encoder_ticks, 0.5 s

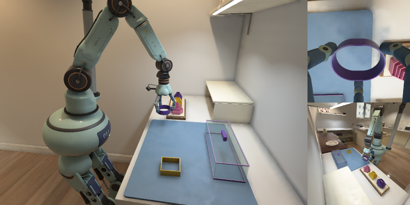R joints -26 24 119 -6 32 -26, 368 181 107, -1 -1 -100, 55 83 -1, 80, tips 0 -49 146, 41 24 147, -42 24 147. Torso joints 300. Base. Camera 476 -740 525, -16 91 -38, 99 17 -2
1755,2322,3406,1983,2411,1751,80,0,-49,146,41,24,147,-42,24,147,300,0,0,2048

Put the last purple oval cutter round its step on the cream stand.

1634,2408,3211,1984,2525,1852,64,0,-45,146,37,22,147,-37,21,147,300,0,0,2048
